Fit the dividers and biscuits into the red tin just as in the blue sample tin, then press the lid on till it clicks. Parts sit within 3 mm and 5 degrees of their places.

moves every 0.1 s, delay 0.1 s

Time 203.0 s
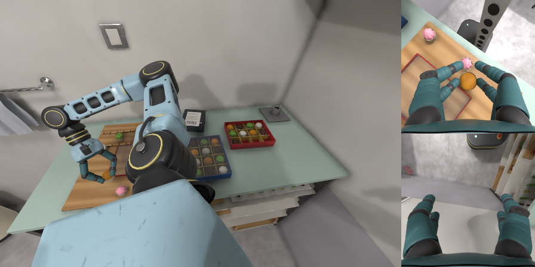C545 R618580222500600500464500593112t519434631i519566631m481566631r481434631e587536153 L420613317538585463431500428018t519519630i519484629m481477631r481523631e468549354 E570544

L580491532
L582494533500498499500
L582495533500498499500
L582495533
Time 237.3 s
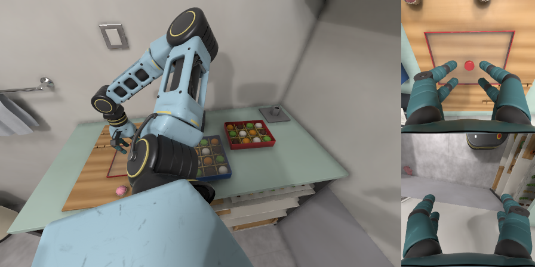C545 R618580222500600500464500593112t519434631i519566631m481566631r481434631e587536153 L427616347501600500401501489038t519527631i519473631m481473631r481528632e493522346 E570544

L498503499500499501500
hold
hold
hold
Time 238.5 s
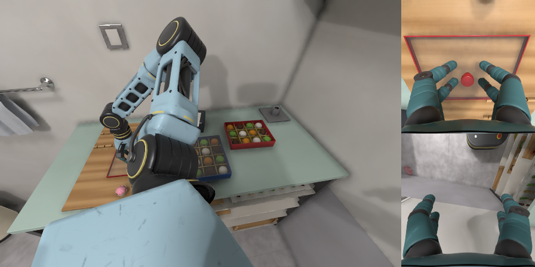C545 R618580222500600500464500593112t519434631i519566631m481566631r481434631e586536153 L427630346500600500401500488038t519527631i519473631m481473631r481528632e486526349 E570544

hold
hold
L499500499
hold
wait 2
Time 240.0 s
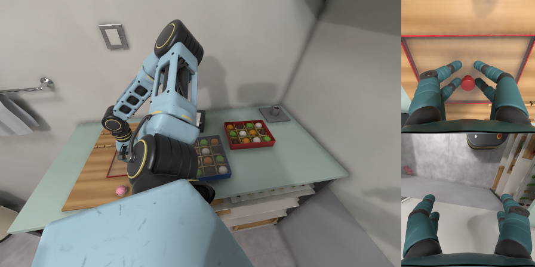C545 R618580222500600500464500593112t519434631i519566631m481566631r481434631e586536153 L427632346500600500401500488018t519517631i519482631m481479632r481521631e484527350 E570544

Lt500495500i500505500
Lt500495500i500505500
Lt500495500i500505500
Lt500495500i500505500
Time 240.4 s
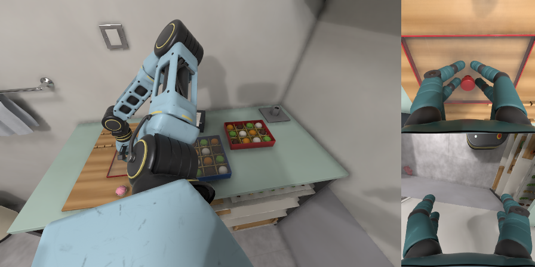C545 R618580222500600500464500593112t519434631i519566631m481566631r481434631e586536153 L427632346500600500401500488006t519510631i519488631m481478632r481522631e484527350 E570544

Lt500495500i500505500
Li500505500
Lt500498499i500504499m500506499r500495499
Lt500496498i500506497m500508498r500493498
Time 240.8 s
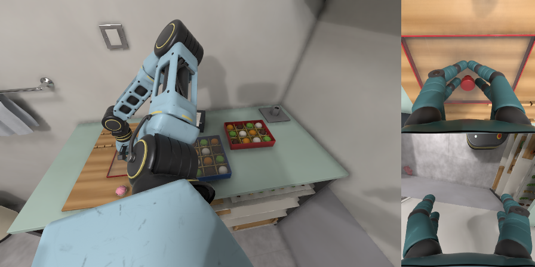C545 R618580222500600500464500593112t519434631i519566631m481566631r481434631e586536153 L427632346500600500401500488000t519506631i519492632m481479631r481521631e484527350 E570544

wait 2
Li500505498r500494499
L499497499
L499493499
L499481499i500504498
L500469499t500497499
L504459500
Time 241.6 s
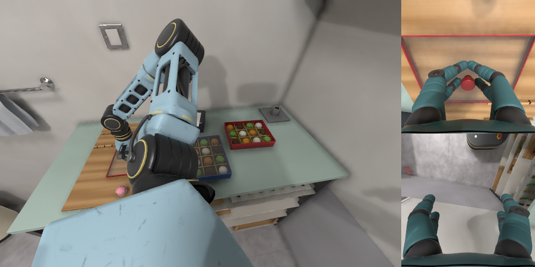C545 R618580222500600500464500593112t519434631i519566631m481566631r481434631e586536153 L427630346500600500401500488000t519505631i519493631m481480631r481520631e485526349 E570544

L511456501t500498499
L528462506
L545472512
L562482518
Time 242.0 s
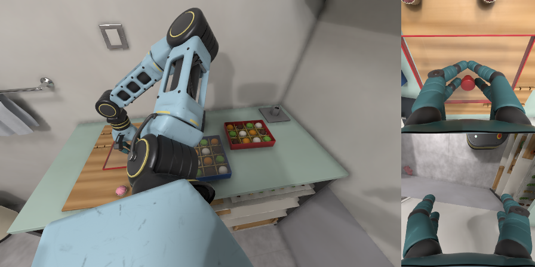C545 R618580222500600500464500593112t519434631i519566631m481566631r481434631e586536153 L431617347500600500401500488000t519505631i519492631m481480631r481520631e495521345 E570544

L573488521
L578492522
L581493521
L581495520i500504498
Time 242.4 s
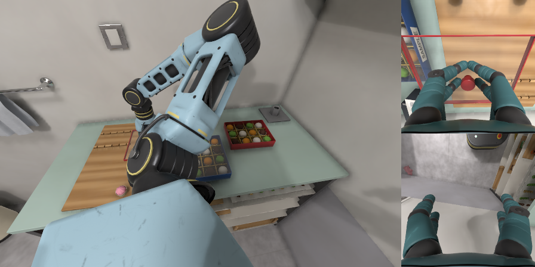C545 R618580222500600500464500593112t519434631i519566631m481566631r481434631e586536153 L453612354499600500401499488000t519505631i519493631m481480631r481520631e515517334 E570544

L582495519
L584497520
L585498521
L585499522e525512463
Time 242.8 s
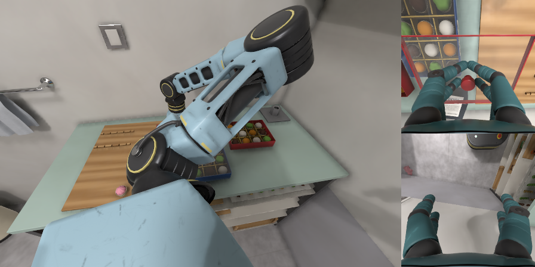C545 R618580222500600500464500593112t519434631i519566631m481566631r481434631e586536153 L479610361499600500401499488000t519505631i519492631m481480631r481520631e532520318 E570544

L584500522
L582500522
L581501521
L581501521
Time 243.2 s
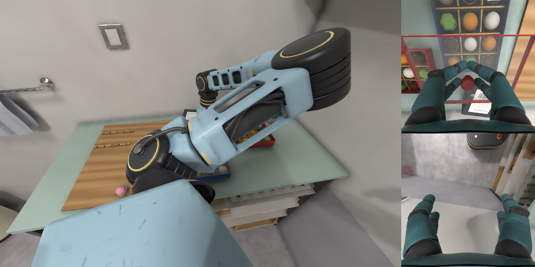C545 R618580222500600500464500593112t519434631i519566631m481566631r481434631e586536153 L507610369499600500401499488000t519505631i519492631m481480631r481520631e540524307 E570544

L581502521i500503498
L581503521e507519502
L579506520e505521509
L573509518501501498500t500499499e503521514
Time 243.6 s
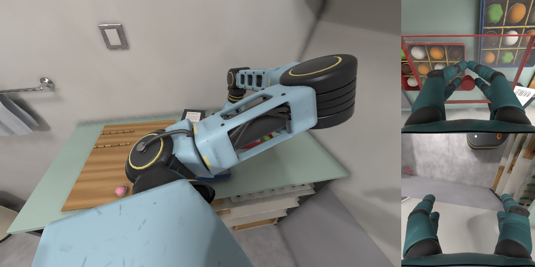C545 R618580221500600500464500593112t519434631i519566631m481566631r481434631e586536153 L533611377499600499401499488000t519505631i519492630m481480631r481520631e543531305 E570544

L564513515i500504499
L546514511
L528514507t500498499
L513511503
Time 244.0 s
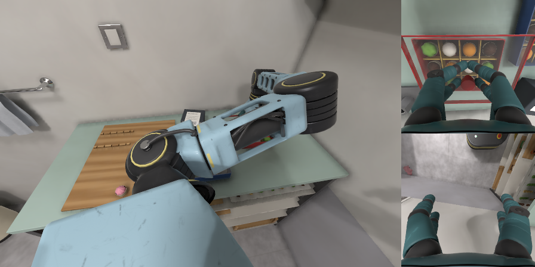C545 R618580221500600500464500593112t519434631i519566631m481566631r481434631e585536152 L555615383499600499401499489000t519506631i519492630m481480631r481520631e544539310 E570544

L505507501
hold
hold
hold
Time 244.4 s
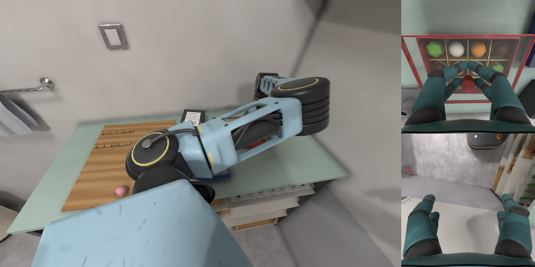C545 R618580221500600500464500593112t519434631i519566631m481566631r481434631e585536152 L559618384500600500401500489000t519506630i519493630m481480631r481520631e544541311 E570544

hold
hold
hold
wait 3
L499499500
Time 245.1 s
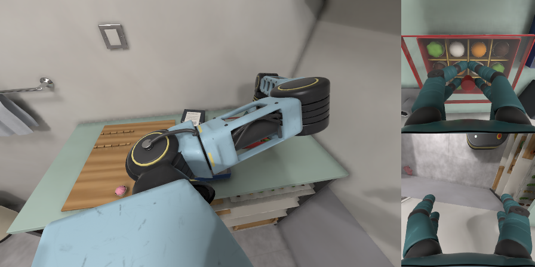C545 R618580221500600500464500593112t519434631i519566631m481566631r481434631e585536153 L559618384500600500401500489000t519506630i519493630m481480631r481520631e544541311 E570544

L498501500
L498505501501500501500
L498508501501501502500
L499510501
L499511501
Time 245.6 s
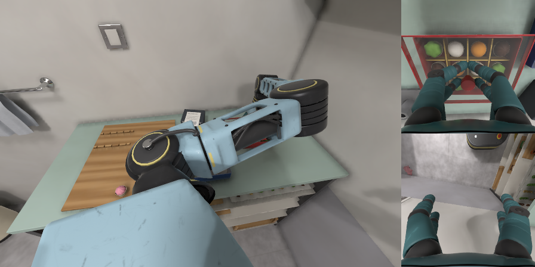C545 R618580221500600500464500593112t519434631i519566631m481566631r481434631e585536153 L558620384499600501401499489000t519506630i519493630m481480631r481520631e544542312 E570544

L499510500
L499508499
L499506499
L499504499
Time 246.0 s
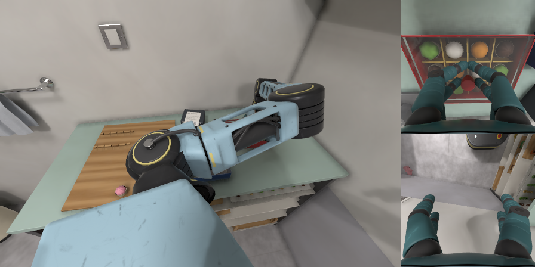C545 R618580221500600500464500593112t519434631i519566631m481566631r481434631e585536152 L558623384499600501401499490000t519506630i519493630m481480631r481520631e545544312 E570544

hold
L499501499
hold
hold
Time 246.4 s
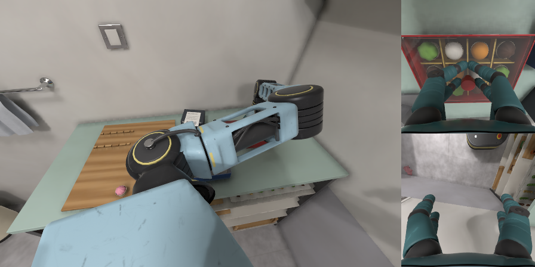C545 R618580221500600500464500593112t519434631i519566631m481566631r481434631e585536153 L558625384499600501401499490000t519506630i519493630m481480631r481520631e545545312 E570544

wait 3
L499499500
L499501500
L499503500
L499506500
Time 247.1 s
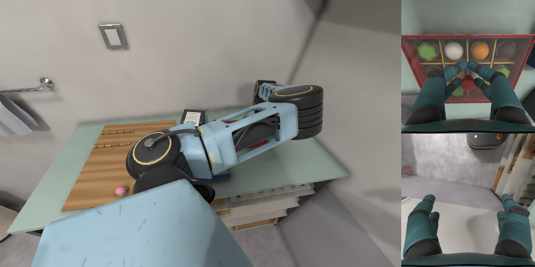C545 R618580221500600500464500593112t519434631i519566631m481566631r481434631e585536153 L558625384499600501401499490000t519506630i519493630m481480631r481520631e545545313 E570544

L499508500
L499510500
L499509500
L499509500500500500500t500491496i500514493m500516494r500484494
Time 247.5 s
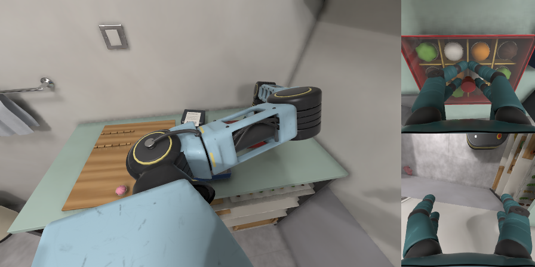C544 R618580222500600500464500593112t519434631i519566631m481566631r481434631e586536153 L559626385499600502401499490000t519506630i519493630m481481631r481520631e545546314 E570544

Lt500483491i500524485m500527488r500473487
L499507500t500480488i500529481m500532484r500468483
L499504500t500481489r500469484
L499500500i500527482
L499496500t500481489i500528482
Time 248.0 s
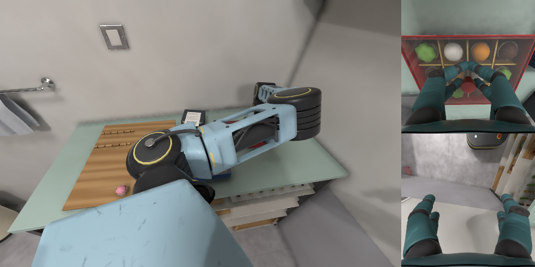C544 R618580222500600500464500593112t519434631i519566631m481566631r481434631e586536154 L559626385499600502401499490000t519504630i519495629m481482630r481518630e545546314 E570544

L499492500
L499490500
L498489499
hold
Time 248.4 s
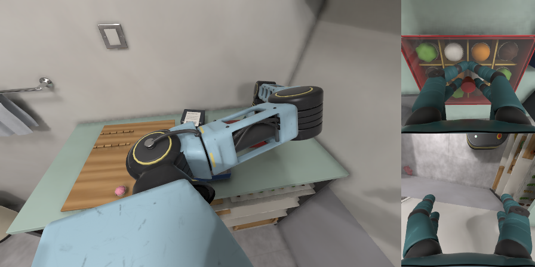C545 R618580221500600500464500593112t519434631i519566631m481566631r481434631e585536152 L558625384499600501401499490000t519504629i519495630m481483630r481518631e544545312 E570544

L498493498m500530484
L499495499
hold
Li500527482
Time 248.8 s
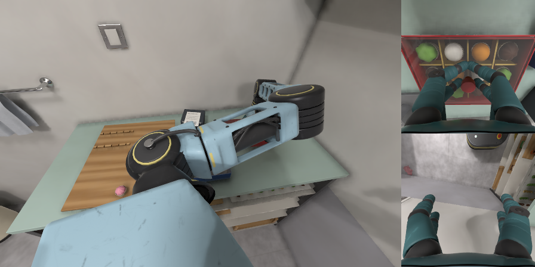C545 R618580221500600500464500593112t519434631i519566631m481566631r481434631e585536152 L558624384499600501401499490000t519504629i519495630m481483630r481518631e545545312 E570544

Lt500487493i500519488m500522490r500477490
Lt500494497i500510494m500513495r500487495
Lt500501500i500500499m500504499r500496499
Lm500504499
hold
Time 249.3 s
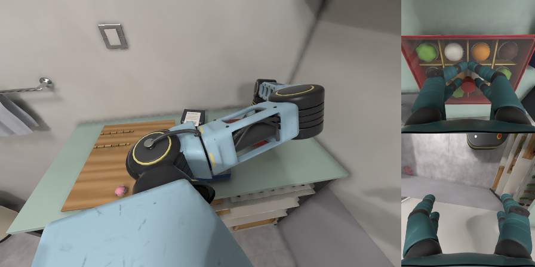C545 R617580221500600500464500593112t519434631i519566631m481566631r481434631e585536152 L558624384499600501401499490000t519506630i519493630m481481631r481519631e545545312 E570544

hold
L499501499t500500499i500501500m500505498r500495498
L499504499t500509501i500492501m500499499r500500499
L499504499t500522502i500479502m500491500r500508500
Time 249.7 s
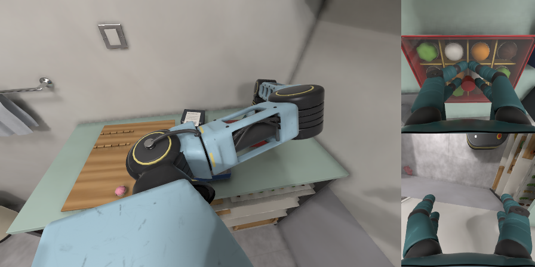C545 R617580221500600500464500593112t519434631i519566631m481566631r481434631e585536152 L558624384499600501401499490000t519507630i519492630m481480631r481520631e545545312 E570544

Lt500527501i500473501m500487500r500513500
Lm500488500r500512500
Li500488500
Lt500503500i500496500m500497500
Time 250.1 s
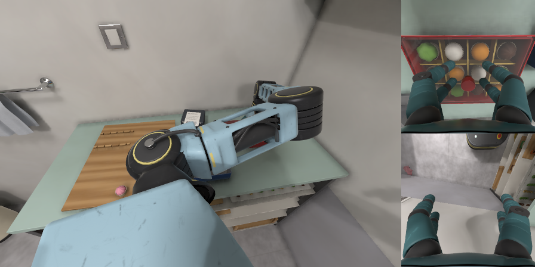C545 R618580221500600500464500593112t519434631i519566631m481566631r481434631e585536153 L558625385499600501401499490049t519533631i519468631m481469631r481531631e545546312 E570544

Lr500501500
L499497499t500499500
L499495499
L499487499i500501500
L498479498t500499500
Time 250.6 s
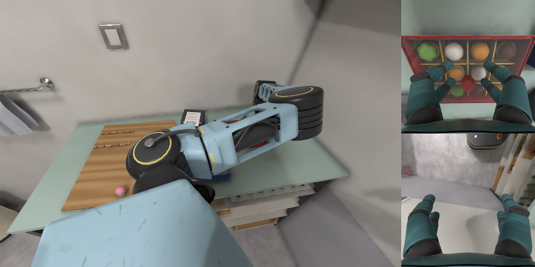C545 R618580221500600500464500593112t519434631i519566631m481566631r481434631e585536153 L558625384499600501401499490052t519534631i519466631m481467631r481533631e545545312 E570544

L496469495
L493462491
L488457485e499472482
L483454480
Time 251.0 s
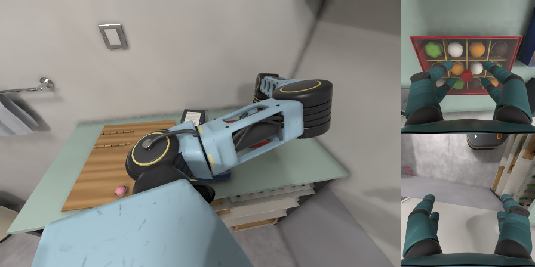C545 R618580221500600500464500593112t519434631i519566631m481566631r481434631e585536153 L558616383499600502401499490051t519533631i519466631m481467631r481533631e545541309 E570544

L481456478
L483462479
L487473484
L492484491
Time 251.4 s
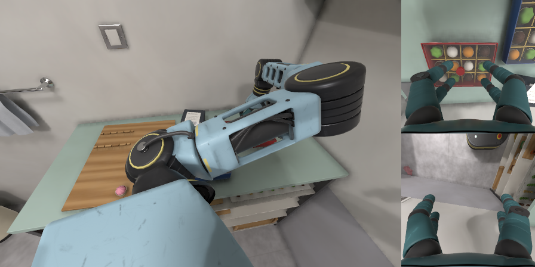C544 R618580221500600500464500593112t519434631i519566631m481566631r481434631e586536153 L553602377499600502401500490050t519533631i519467631m481467631r481533631e544531301 E570544

L495492496
hold
hold
hold
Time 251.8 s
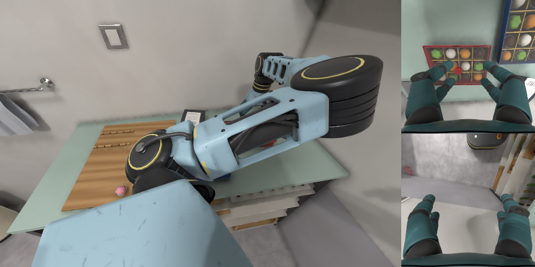C545 R618580221500600500464500593112t519434631i519566631m481566631r481434631e586536153 L551598375499600502401499490050t519533631i519467631m481467631r481533631e544529299 E570544

L499500499
hold
hold
hold
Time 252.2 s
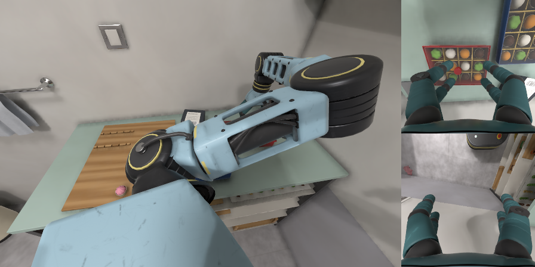C545 R618580221500600500464500593112t519434631i519566631m481566631r481434631e586536153 L551598374499600501401499490050t519533631i519467631m481467631r481533631e544529299 E570544

hold
hold
hold
hold
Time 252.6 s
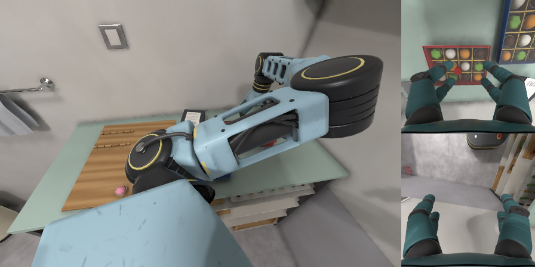C545 R618580221500600500464500593112t519434631i519566631m481566631r481434631e586536153 L551598374499600501401499490050t519533631i519467631m481467631r481533631e544529299 E570544

done
